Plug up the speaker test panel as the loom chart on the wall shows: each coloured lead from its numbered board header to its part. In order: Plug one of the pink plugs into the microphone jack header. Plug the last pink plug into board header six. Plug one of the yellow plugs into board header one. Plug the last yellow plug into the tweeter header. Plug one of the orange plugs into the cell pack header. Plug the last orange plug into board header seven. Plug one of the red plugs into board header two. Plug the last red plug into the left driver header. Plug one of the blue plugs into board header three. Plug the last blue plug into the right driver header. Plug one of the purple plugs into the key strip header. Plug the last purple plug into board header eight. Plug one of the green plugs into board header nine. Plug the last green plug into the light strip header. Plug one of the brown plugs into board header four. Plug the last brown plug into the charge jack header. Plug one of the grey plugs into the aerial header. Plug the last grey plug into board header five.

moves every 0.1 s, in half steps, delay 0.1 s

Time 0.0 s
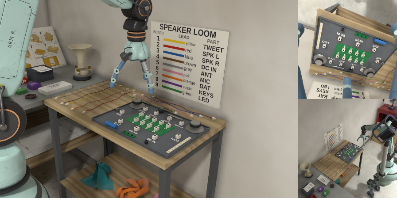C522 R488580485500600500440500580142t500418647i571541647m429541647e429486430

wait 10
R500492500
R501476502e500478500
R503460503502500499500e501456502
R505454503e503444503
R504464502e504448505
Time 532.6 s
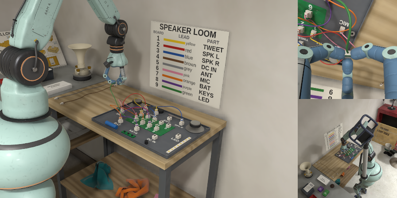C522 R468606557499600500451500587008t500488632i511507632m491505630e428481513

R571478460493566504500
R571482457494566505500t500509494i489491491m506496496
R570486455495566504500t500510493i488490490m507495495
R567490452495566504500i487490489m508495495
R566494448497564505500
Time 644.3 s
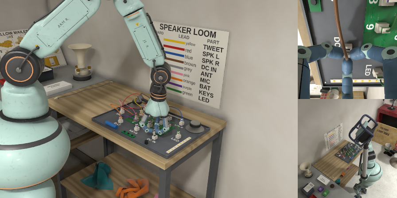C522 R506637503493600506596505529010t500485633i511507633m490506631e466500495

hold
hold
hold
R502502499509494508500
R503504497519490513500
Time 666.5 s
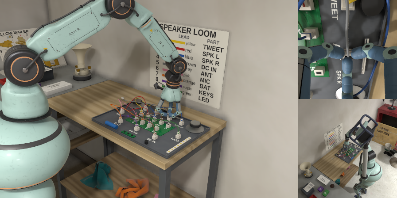C522 R523640545493600507595505530010t500486633i512508633m491505631e471517516

R503500497497500500500
R500500500
R497500503
R494498505
R495496504
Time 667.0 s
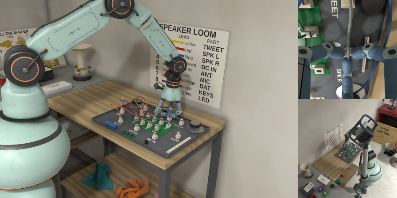C522 R523639545493600506595505529009t500486633i512509633m491505631e470517516

R498492501
R502490499
R505490496
R506492495
R506494495
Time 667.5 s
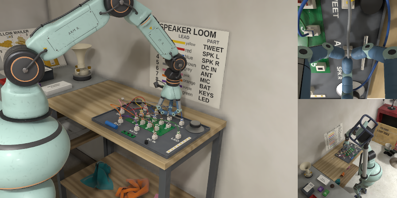C522 R523637545493600506595505530009t500487633i512508633m491505631e470515516

R508496493
R506498492
hold
hold
hold
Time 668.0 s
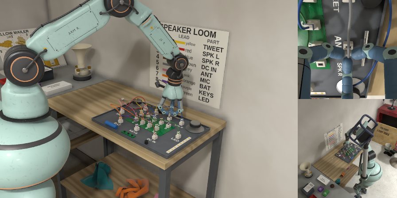C522 R524637544493600506595505530009t500486633i512509633m491505631e470515515

R503502497509498508500
R506504495516496515500
R505504496513496512500
R502504499
hold
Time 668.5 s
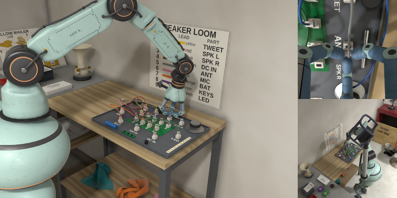C522 R525637543485598514594509532009t500486633i512509633m491505631e473518512

hold
hold
R501500502
R500500503
R498502504
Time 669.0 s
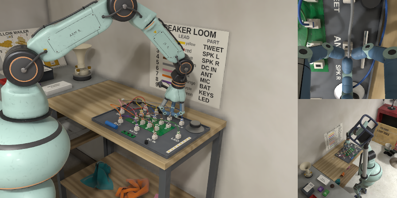C522 R525637543485598514594509532009t500486633i512509633m491505631e473518512

R498502501
R500504500
hold
R500502500
hold
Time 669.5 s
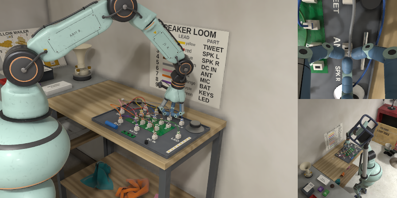C522 R525638544485598514594509532009t500487633i512509633m491505631e474519513

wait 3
R500498500
R498498501
R497500503
R497500503
hold
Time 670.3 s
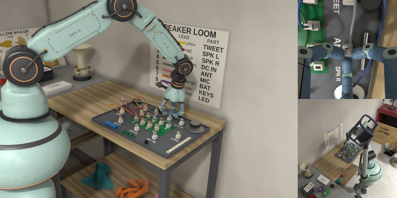C522 R524638544485598514594509532009t500487633i512509633m491505631e473519513

hold
R500502500
hold
R500502500
R500504500
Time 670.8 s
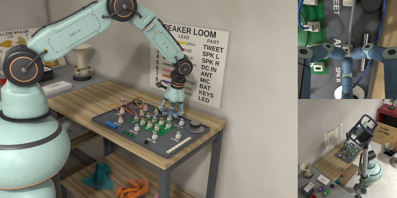C522 R524638544485598514594509532009t500487633i511509633m491505631e473519513

hold
hold
hold
R500498500
R500496500
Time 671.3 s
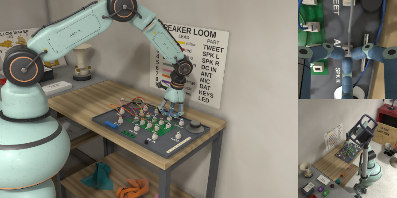C522 R524638544485598514594509532009t500487633i511508633m491505631e473519513

R498496501
R495498504
hold
hold
hold
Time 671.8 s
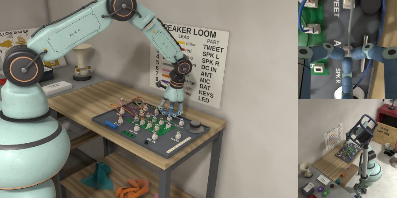C522 R524638545485598514594509532009t500487633i511508633m491505631e473518513

R500502500
R500504500
R500504500
R500504500
hold
R502504499
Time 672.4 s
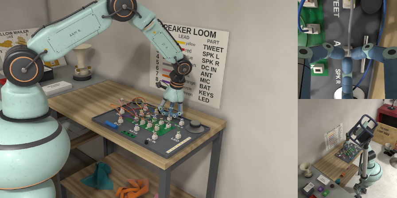C522 R524639545485598514594509532009t500487633i511508633m491505631e473519513

hold
hold
Rt500503498i496496497m501499499
Rt500504498
Ri495495496m502499498
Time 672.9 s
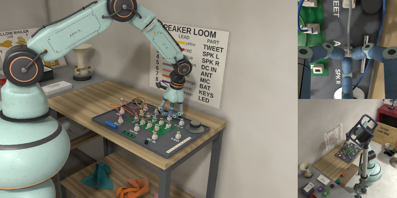C522 R524639545485598514594509532008t500487633i511508633m492505631e473519513

Rt500505498i494495496m502499499
R502504499t500505497m502499499
R502506499
hold
R502506496
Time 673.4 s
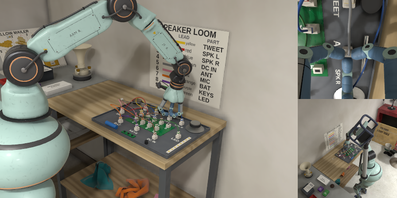C522 R524639545485598514594509532007t500487633i511509633m494504629e473519513

hold
R503506497
hold
hold
R503504497503500503500
